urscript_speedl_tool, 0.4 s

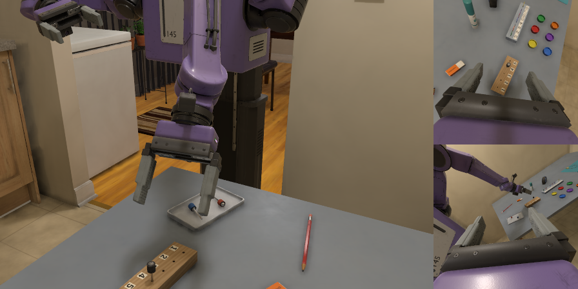R -320 127 963, 70 18 -69, -71 29 -64, 94. L -68 330 536, -20 74 -64, -96 -3 27, 94. Camera 1226, 0 40 92, 100 -1 0

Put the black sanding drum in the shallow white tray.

speedl(in_tool([0.000, 0.000, 0.000, 0.00, 0.00, 0.00]), a=5) # right
rq_move(0) # right
speedl(in_tool([-0.014, 0.021, 0.079, 0.11, -0.10, -0.07]), a=5) # left
rq_move(0) # left
